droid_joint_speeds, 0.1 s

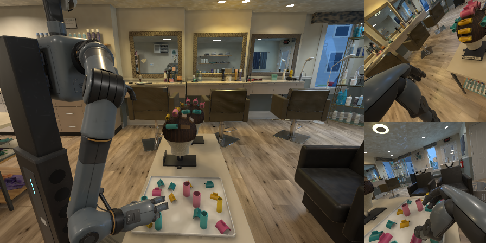R joints -47 64 -63 79 84 90 52, -9 -513 112, 80 24 -55, 43 -87 24, 54, tips 17 12 123, 27 82 124, 6 82 125, -13 40 66. L joints 24 47 -42 131 20 -89 62, 506 128 332, 0 0 -100, -100 0 0, 96, tips 17 13 122, 29 -106 123, 6 -107 125, -18 -107 121. Torso joints 777. Base. Camera -381 -857 568, 82 49 -30, 51 -86 -1

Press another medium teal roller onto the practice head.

[0.13, -0.23, -0.15, -0.72, -0.14, -0.14, 1.09, 0.44, 0.000, 0.000, 0.000, 0.000, 0.000, 0.000, 0.000, 0.000, 0.000, 0.000, 0.000, 0.000, 0.00, 0.00, 0.00, 0.00, 0.00, 0.00, 0.00, 0.00, 0.000, 0.000, 0.000, 0.000, 0.000, 0.000, 0.000, 0.000, 0.000, 0.000, 0.000, 0.000, 0.000, 0.000, 0.000, 0.00]
